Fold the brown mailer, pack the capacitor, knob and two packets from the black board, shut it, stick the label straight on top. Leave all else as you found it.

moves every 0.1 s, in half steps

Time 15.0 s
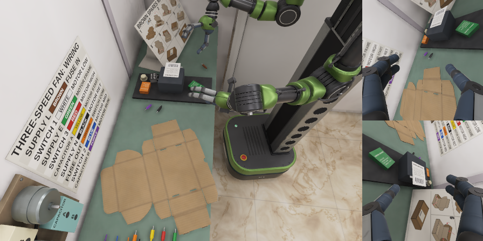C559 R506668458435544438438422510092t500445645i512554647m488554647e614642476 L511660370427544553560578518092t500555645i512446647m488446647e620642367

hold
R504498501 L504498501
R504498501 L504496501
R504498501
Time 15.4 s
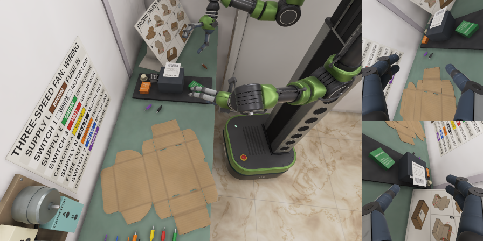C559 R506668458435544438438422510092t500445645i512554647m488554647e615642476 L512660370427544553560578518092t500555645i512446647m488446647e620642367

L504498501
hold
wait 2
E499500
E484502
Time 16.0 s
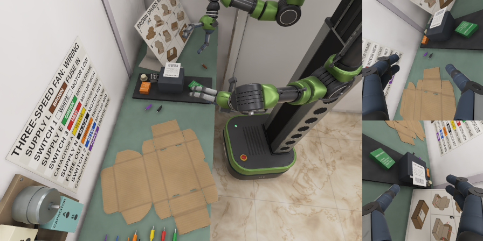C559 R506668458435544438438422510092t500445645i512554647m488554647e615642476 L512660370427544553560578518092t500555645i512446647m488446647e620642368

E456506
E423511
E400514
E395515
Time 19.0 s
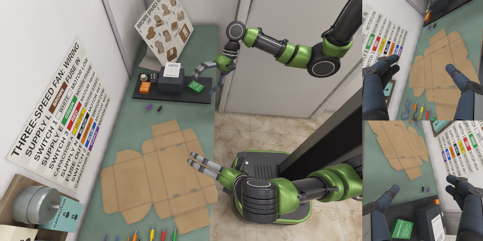C559 R516668393427544447440422518092t500445645i512554647m488554647e626642393 L510660304435544562562578510092t500555645i512446647m488446647e617642285

B497554487
B498548489
B498542490
B498536492
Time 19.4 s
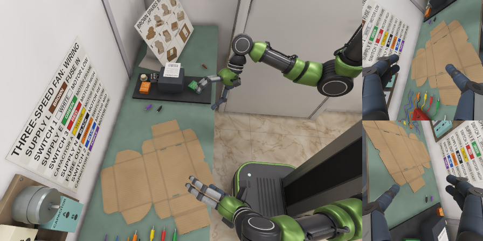C559 R517668372425544451441422520092t500445645i512554647m488554647e627642371 L508660284438544565562578507092t500555645i512446647m488446647e614642264

B499529493
B500521495
B500512497
hold
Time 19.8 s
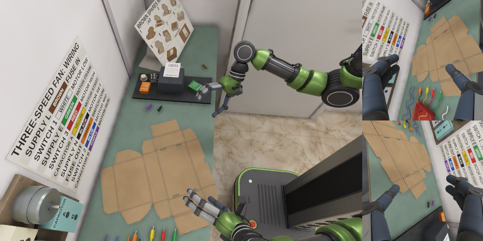C559 R517668364424544452441422521092t500445645i512554647m488554647e627642361 L506660277439544566562578506092t500555645i512446647m488446647e612642254

hold
hold
hold
hold
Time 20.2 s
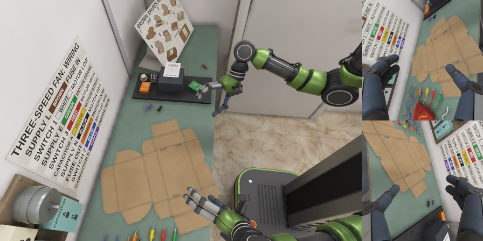C559 R518668366424544452441422522092t500445645i512554647m488554647e628642362 L507660278439544566562578506092t500555645i512446647m488446647e612642254

hold
hold
hold
hold
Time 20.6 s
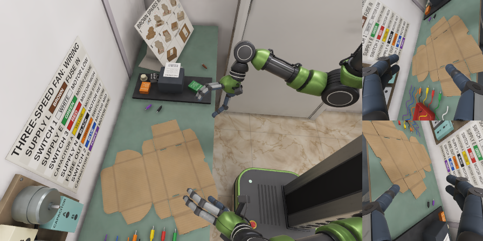C559 R517668365424544452441422521092t500445645i512554647m488554647e628642361 L506660277439544566562578506092t500555645i512446647m488446647e612642254

hold
R502504500 L502504500
R502516500e500518500 L502516500e500518500
R502530500e500532500 L502530500e500532500
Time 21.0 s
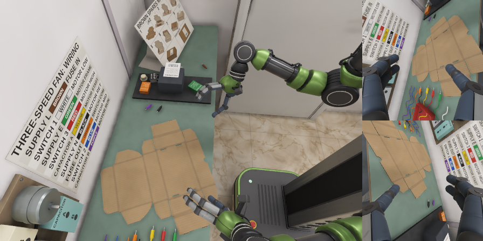C559 R517668365424544452441422521092t500445645i512554647m488554647e628643361 L506660277439544566562578506092t500555645i512446647m488446647e612643254

R502534500e498538500 L502534500e498538500
R502524500e498528500 L502524500e498528500
hold
hold
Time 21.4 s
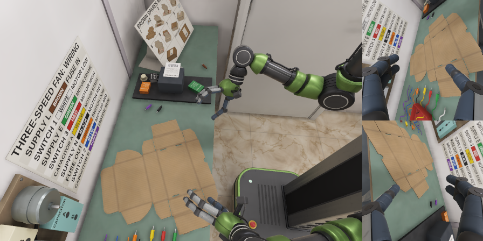C559 R517673365424544452441422521092t500445645i512554647m488554647e627647361 L506665277439544566562578506092t500555645i512446647m488446647e612648254

hold
R459506495506506499500 L472518487494494501500
R414512491512512500500 L438538476488488502500
R377516487518516500500 L413552467484482502500
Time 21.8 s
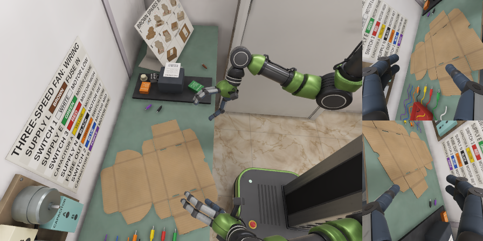C559 R512674365423545455441422521092t500445645i512554647m488554647e624648363 L503668276437545563562578506092t500555645i512446647m488446647e610648254

R365518485520518499500 L402558462482480504500
R363518485520518499500 L402560462480478504500
R363516483520520499500 L406560461482480504500
R365516485520520499500 L415564466484482502500
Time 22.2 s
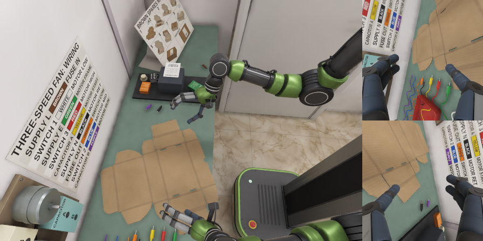C559 R490678363420550467443420518092t500445645i512554647m488554647e609646366 L486678270430549551560580505092t500555645i512446647m488446647e600647252

R365516485520520499500 L424570469486486502500
R365518485520520499500 L432578474490488501500
R365520485520518499500 L445580481492492501500
R369530484518516500500 L464560486
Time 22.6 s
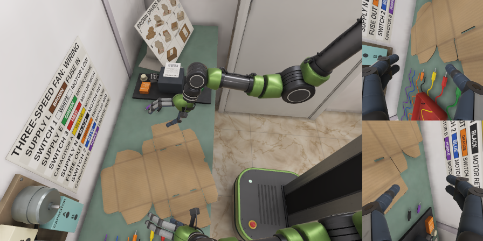C559 R470681361418553480444419516092t500445645i512554647m488554647e590641366 L475688265426551544559581504092t500555645i512446647m488446647e591646251

R379542485516516500500
R399560485512512500500
R422572486508508499500 L502502500
R453558492
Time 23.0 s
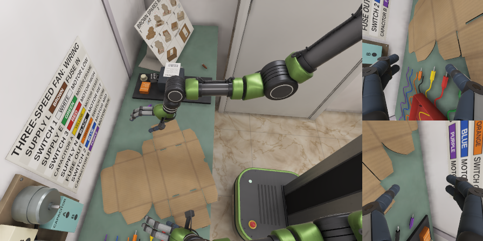C559 R451688358416554491445417513092t500445645i512554647m488554647e572632364 L472694264426552542559581504092t500555645i512446647m488446647e589645251

R477534497502502500500
hold
R502502500
hold
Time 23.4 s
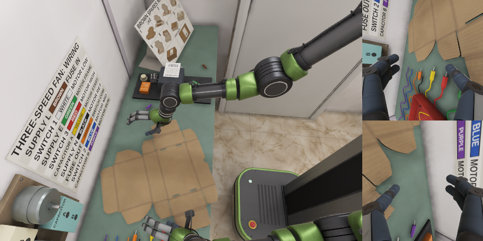C559 R446694358416554493445417513092t500445645i512554647m488554647e568629364 L472694264426552542559581504092t500555645i512446647m488446647e589645251

hold
hold
hold
R500498502
L500498500
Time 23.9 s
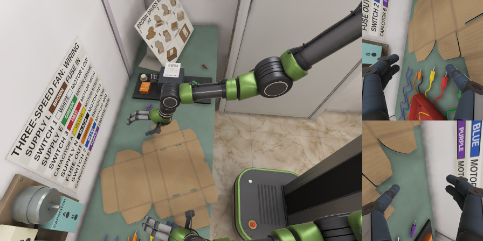C559 R446694358416554493445417513092t500445645i512554647m488554647e568629363 L472694264426552542559581504092t500555645i512446647m488446647e589645251

R500498502
hold
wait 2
R502502500 L502502502
R502506500 L502506502
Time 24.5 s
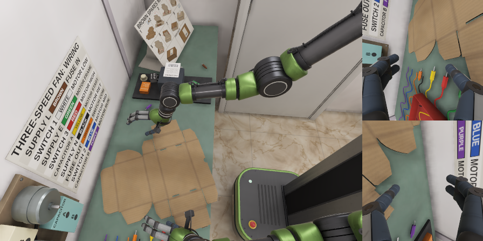C559 R446694358416554493445417513092t500445645i512554647m488554647e567629364 L471695264426552542559581504092t500555645i512446647m488446647e589645251

R504508499 L502510502
R504510499 L502510500
R502510500 L502512500
R502512502 L502512500
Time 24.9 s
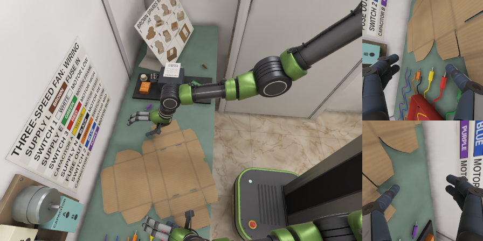C559 R446696358416554493445417513092t500445645i512554647m488554647e567629364 L471696264426552542559581504092t500555645i512446647m488446647e588645251

R502512502 L502512502
R502512502 L502512502
R502512500 L502512502
R504512499 L502512500
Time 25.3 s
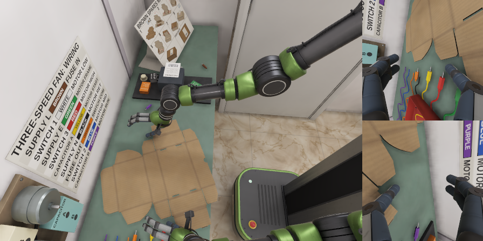C559 R446698358416554493445417513091t500445645i512554647m488554647e566628364 L471698264426552542559581504091t500554645i512446647m488446647e588645251

R504496499 L502496500
Lt500503500
Rt500497500 Lt500504500
Lt500503500
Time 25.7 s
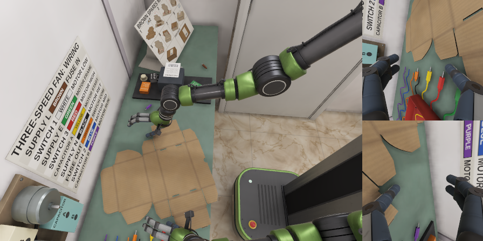C559 R446698358417555493445418513091t500445646i512554647m488554647e566628364 L471698264426552542559581504091t500554646i512446647m488446647e588645251

Lt500503500
hold
R506498499 L504500503
R515502494 L510506515502502502500
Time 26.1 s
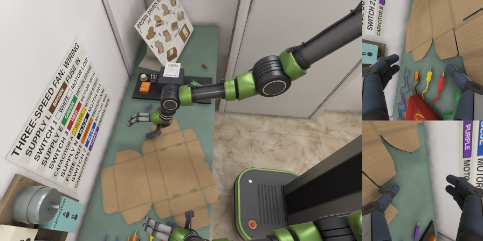C559 R446698358416554493445417513092t500444646i512554647m488554647e566628364 L471698264426552542559581504092t500555646i512446647m488446647e588645251

R525504487 L515508524
R529504486 L517508526
R529504488 L515506524
R532502498 L514504518502500500500t500506499
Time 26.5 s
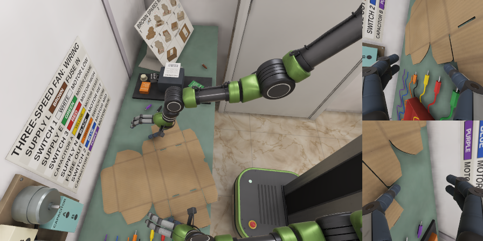C559 R450699355416554493445417513090t500446646i512554647m488554647e570631363 L473699267426551543558581504088t500552646i512446647m488446647e590646252

R539502507t500497499 L514504514t500507499
R548502514498498500500 L515504510502502500500t500508499
R557502519496498501500t500496499 L518504512
R565502522494496501500t500495499 L520504514504502498500t500510498
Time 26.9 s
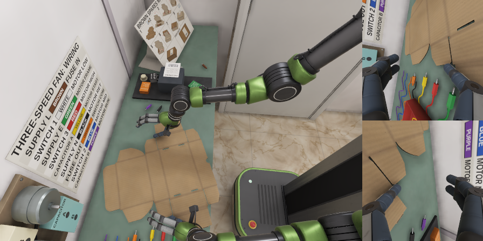C559 R456699357416554492445417513089t500447645i512554647m488554647e578636363 L475699269426551544558581504088t500551646i512446647m488446647e592646252

R572502525492494501500t500494499 L522504513504502498500
R576502525490492501500 L522504515t500511498
R580502526490492501500t500494499 L524504515504502499500t500511498
R582504526490492501500t500494500 L524504517t500511498
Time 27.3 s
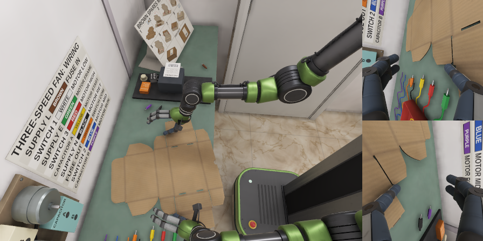C559 R467699361416553486445418515090t500446645i512554647m488554647e590641365 L478699271427551545559581504089t500553645i512446647m488446647e594646252

R584504526490492499500t500493500 L526506517504502499500t500512498
R584504524490492499500 L527506519504502498500
R584504524490492499500 L527506519
R581506522490492499500t500493499 L525506521504502498500t500513499
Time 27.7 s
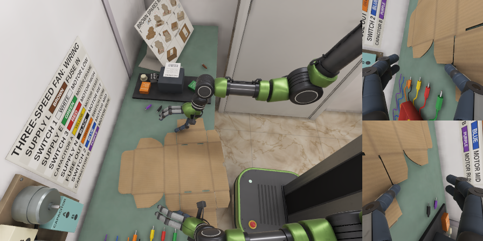C559 R480699364417552480444419517091t500446646i512554647m488554647e601645366 L481699273427551546559580505090t500553645i512446647m488446647e597647253

R577506520490494499500 L525506521
R573506519490494499500 L525506519t500513498
R569506518492494499500t500492498 L522508517502502500500t500513498
R560506515492494499500 L522508515502502498500
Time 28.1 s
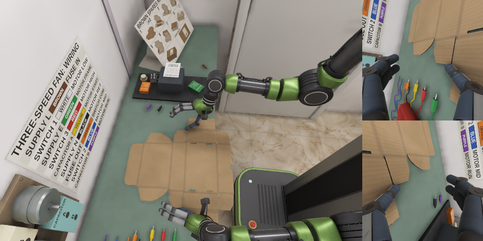C559 R492699367418551474444420519091t500446646i512554647m488554647e611647366 L485698276428550548559580505090t500554646i512446647m488446647e600647253

R550502512 L518504514502502498500t500514497
R530492510496496501500 L511496505
R511474509t500492499 L502478500t500514497
R495442507t500493499 L494446503
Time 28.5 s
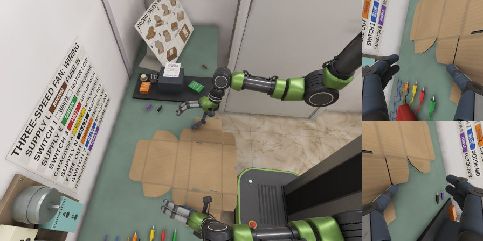C559 R497698369419550470443420520096t500441645i512554647m488554647e615647366 L486697277429551549560580505096t500559645i512446647m488446647e601647253

R490422501t500499500 L489426505
R492436499t500505501 L489434507t500497501
R498464498t500506501 Lt500490502
Rt500505501 Lt500489502
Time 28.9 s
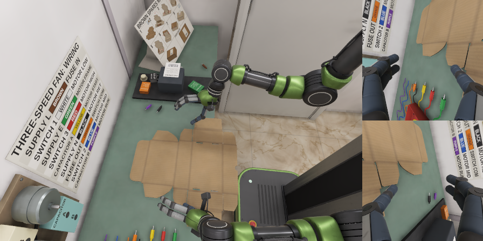C559 R496688369419551470443420520095t500442645i512554647m488554647e614647366 L484688278429551548560579505100t500563644i512446647m488446647e600647253

R500494500500500500500
hold
R502498500t500501500
B498500500
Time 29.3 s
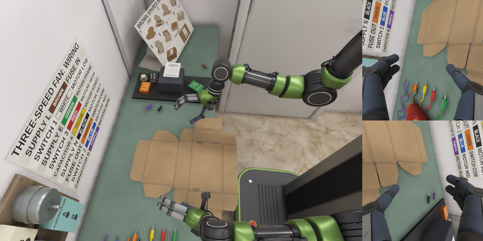C559 R495688369419551470443420520093t500444646i512554647m488554647e614647366 L484688278429551549560580505093t500556645i512446647m488446647e600647253

Lt500499500 B489501500
B479501500
B475501501
B483501501
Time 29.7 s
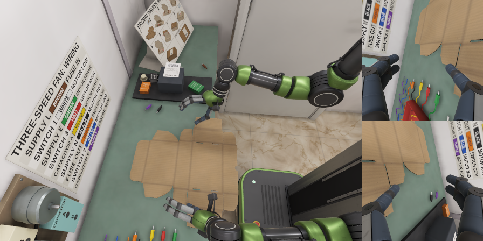C559 R503688368419551470443420520092t500445645i512554647m488554647e622647364 L491688277429551549560580505092t500555645i512446647m488446647e608647252

hold
hold
hold
hold
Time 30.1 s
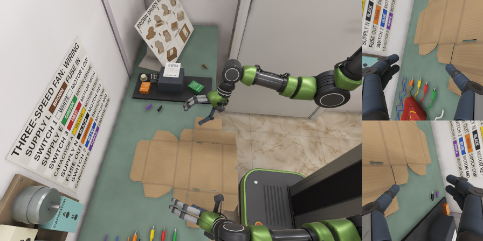C559 R504688367419551470443420520092t500445645i512554647m488554647e623647364 L493688276429551548560580506092t500555645i512446647m488446647e609647252

hold
hold
hold
hold
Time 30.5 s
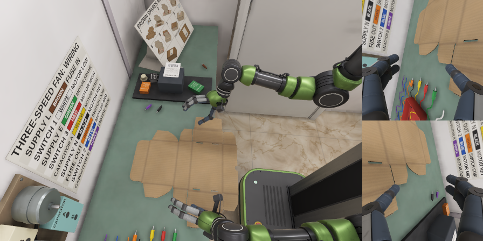C559 R505687367419550470443420520092t500445645i512554647m488554647e623647364 L494687276429551549560580506092t500555645i512446647m488446647e609647252

hold
hold
hold
hold
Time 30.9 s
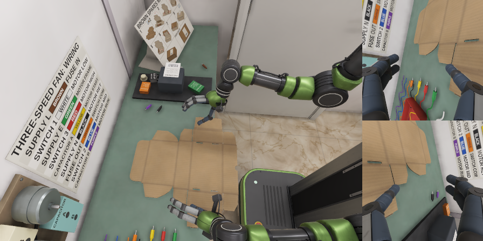C559 R504688367419551470443420520092t500445645i512554647m488554647e623647364 L493688276429551548560579505092t500555645i512446647m488446647e609647252

hold
R494500497510480515500t500505500i500495500m500495500 L544498517511504495500t500505500i500495500m500495500
R481504494520460528500t500512500i500488500m500488500 L581500534525510489500t500508500i500492500m500492500
R473506491529446537500t500512500i500488500m500488500 L609506547533514486500
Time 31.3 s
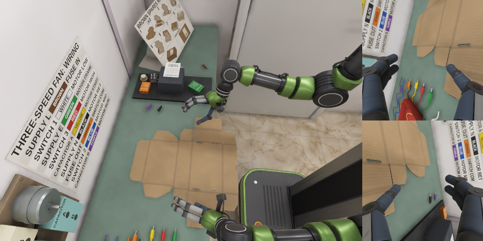C559 R503688367419547465447416512084t500449646i512550647m488550647e622647365 L498688279431550552563578508099t500559645i512442647m488442647e612647252

R473508491533440540500t500512500i500488500m500488500 L617510552536514485500
R472506489535438542500t500503500i500499500m500499500 L617520552536514485500
R472506489537438540500t500508500i500494500m500494500 L613528548534514486500
R470506490539438539500t500503500i500497500m500497500 L606538545533514486500
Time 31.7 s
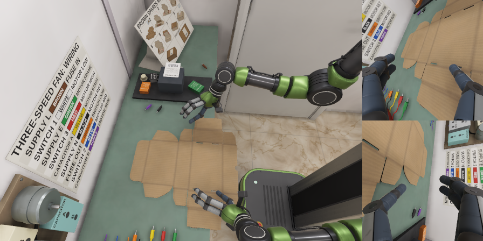C559 R499689365423538448465408484066t500458646i512541647m488541647e617646366 L515690286438545565569571517107t500563645i512438647m488438647e624648252

R471510492541438539500t500505500i500495500m500495500 L598540542531512486500
R471516492539438539500t500501500i500499500m500499500 L570530530523508491500
R470526490537438540500t500512498i500491499m500491499 L540516517
R470534490537438540500t500502500i500497500m500497500
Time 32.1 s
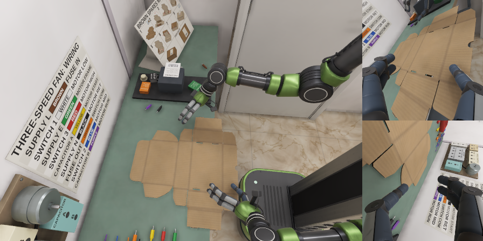C559 R493691363439535429501411455055t500464645i512537646m488537646e610645369 L529695293445537575574563523107t500563645i512438647m488438647e631647253

R470540490537438542500t500508498i500493499m500493499
R470544490539438541500t500496501i500501501m500501501
R472542489537442540500i500501500m500501500
R481530492528458529500
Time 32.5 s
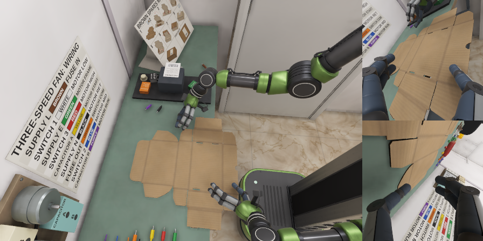C559 R488698361457539419537426444049t500467645i512533647m488533647e599641372 L530696293446537575575562523107t500563645i512438647m488438647e632647253

hold
R498506498i500501500m500501500
R502500498504498501500
hold
